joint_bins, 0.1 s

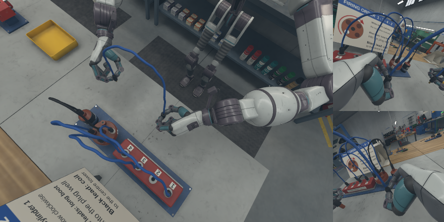R joints 96 54 -80 100 62 -26 85, 842 -124 146, 14 80 -59, 98 -18 -1, 3, tips 25 41 133, 27 72 135, 9 56 78. L joints 83 53 -63 97 79 -32 57, 832 134 139, 4 -80 -60, -100 -5 -1, 6, tips 24 -39 133, 27 -75 135, 9 -56 78. Torso joints 465. Base. Camera 994 231 719, -31 -16 -94, -64 77 8

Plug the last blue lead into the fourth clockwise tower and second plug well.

121 122 137 130 101 113 155 0 129 129 128 129 126 128 128 128 128 128 128 128 125 126 127 129 0 128 128 128 128 128 128 128 128 128 128 128 128 128
